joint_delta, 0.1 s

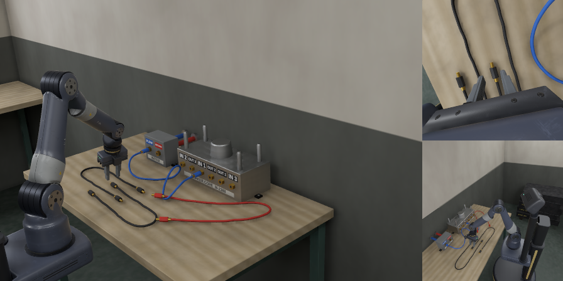R joints -17 32 97 19 46 -76, 463 178 58, 5 26 -96, 99 -17 0, 36. Torso joints 448. Base. Camera -652 -1456 938, 67 65 -36, 68 -74 -6

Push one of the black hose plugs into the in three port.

R500508501502492497500
